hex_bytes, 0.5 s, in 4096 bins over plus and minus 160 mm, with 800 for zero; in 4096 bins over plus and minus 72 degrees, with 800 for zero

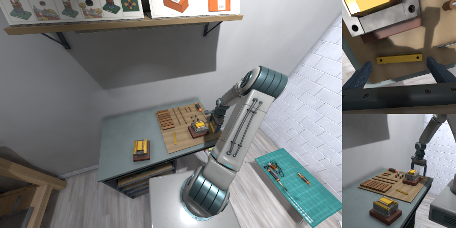R 324 701 531, 0 100 0, -9 0 100, 106. Base. Camera 748, 0 73 68, 100 0 0

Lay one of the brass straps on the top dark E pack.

8037FD904800800800096800800800
